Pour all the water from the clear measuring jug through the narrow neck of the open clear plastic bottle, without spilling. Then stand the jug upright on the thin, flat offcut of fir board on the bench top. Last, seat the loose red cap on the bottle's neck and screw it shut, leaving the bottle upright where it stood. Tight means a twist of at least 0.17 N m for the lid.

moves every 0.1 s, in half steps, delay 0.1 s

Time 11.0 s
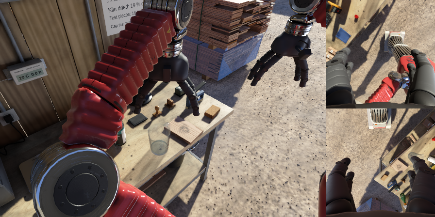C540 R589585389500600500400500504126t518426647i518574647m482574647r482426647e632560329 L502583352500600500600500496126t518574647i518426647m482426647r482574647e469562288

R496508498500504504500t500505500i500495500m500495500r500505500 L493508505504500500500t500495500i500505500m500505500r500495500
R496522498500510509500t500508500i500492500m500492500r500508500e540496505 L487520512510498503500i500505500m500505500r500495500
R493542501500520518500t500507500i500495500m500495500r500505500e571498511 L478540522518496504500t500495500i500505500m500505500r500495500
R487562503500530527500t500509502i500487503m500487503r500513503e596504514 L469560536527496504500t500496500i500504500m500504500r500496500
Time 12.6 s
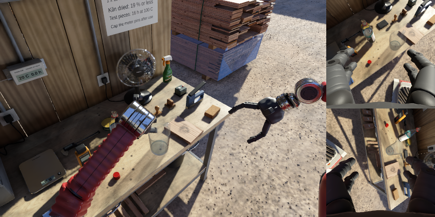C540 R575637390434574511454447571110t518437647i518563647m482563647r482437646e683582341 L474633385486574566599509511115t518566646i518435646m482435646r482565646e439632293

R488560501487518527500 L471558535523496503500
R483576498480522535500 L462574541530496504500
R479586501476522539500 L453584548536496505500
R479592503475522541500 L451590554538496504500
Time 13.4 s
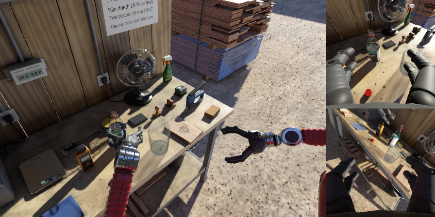C540 R566669392409538516501463593110t518437647i518563647m482563647r482437646e692620351 L457664405480538590598506519115t518566646i518435646m482435646r482565646e459687286

R487560500480508530500e503652481 L470558537526500502500
R487558500481506529500e495652470 L471556535524500501500e553548497
R485556499482506527500e484646461 L470554532524498501500e563550509
R485562499479506528500e473646451 L470556534526498502500e558544513
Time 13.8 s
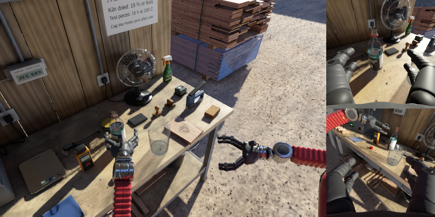C540 R563682392404520517513479597110t518437647i518563647m482563647r482437646e693652347 L451678413479520596598503521115t518566646i518435646m482435646r482565646e470698282

R484562501479506529500e462642441 L470556537526498502500e548532520
R487556500482504527500e457622438 L473552531521498502500e535520520
R490540497487504521500e462592447 L479538523517500502500e515506514
R495522497492504512500e475554465 L487520512511500501500e499500506
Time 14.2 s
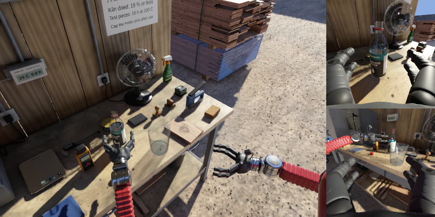C540 R560695393402502519519497598110t518437647i518563647m482563647r482437646e684685333 L444690421478502598598501522115t518566646i518435646m482435646r482565646e481705287

R497510496495502506500 L494506504
R498500499499500502500
hold
hold
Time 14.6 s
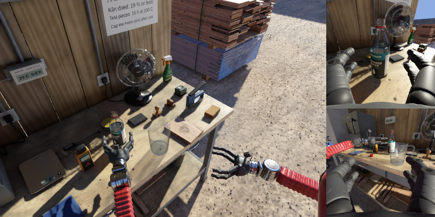C540 R560697393402500520520500598110t518437647i518563647m482563647r482437646e682688331 L443691422478500598598500522115t518566646i518435646m482435646r482565646e480705287

hold
R499496497
R500494496 L501494498
hold
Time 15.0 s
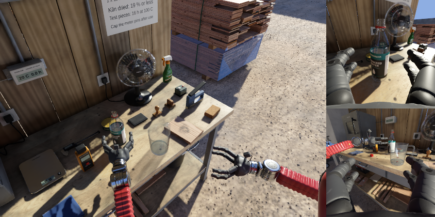C540 R559696392402500520520500598110t518437647i518563647m482563647r482437646e682688331 L443691422478500598598500522115t518566646i518435646m482435646r482565646e480705287

hold
hold
R500496500 L497500505t500494500i500504500m500504500r500496500
L495504515t500493500i500506500m500506500r500494500
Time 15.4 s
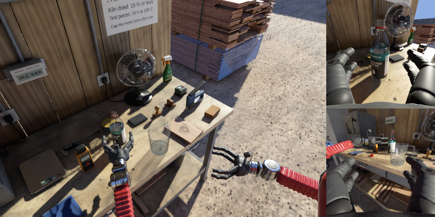C540 R559696392402500520520500598110t518437647i518563647m482563647r482437646e682688331 L443691422478500598598500522113t518565646i518435646m482435646r482565646e480704288

L491508531
L487510543i500505500m500505500r500495500
L487510552
L486510555t500499500
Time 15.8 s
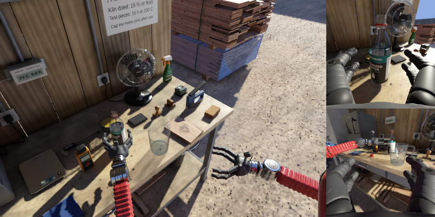C540 R559696392402500520520500598110t518437647i518563647m482563647r482437646e682688331 L441693430478500598598500522102t518559646i518441646m482441646r482559646e478702293

L487508554t500500501i500505501m500505501r500495501
L488504550t500492501i500516501m500516501r500484501
L492500538t500499500i500500501m500500501r500500501
L493496528i500496500m500496500r500504500
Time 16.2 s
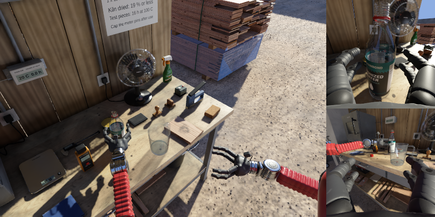C540 R559696392402500520520500598110t518437647i518563647m482563647r482437646e682688331 L438695442478500598598500522089t518555647i518450647m482450647r482550647e475697304

L496498516i500492499m500492499r500508499
L498498508
hold
L498496499
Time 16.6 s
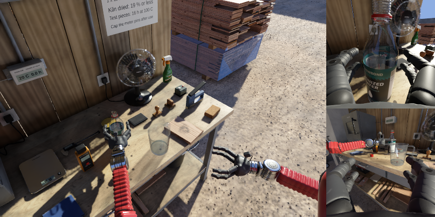C540 R559696392402500520520500598110t518437647i518563647m482563647r482437646e682688331 L438695445478500598598500522097t518557647i518444647m482444647r482556647e474694309

hold
hold
Lt500496500i500502500m500502500r500498500
Lt500492500i500506500m500506500r500494500
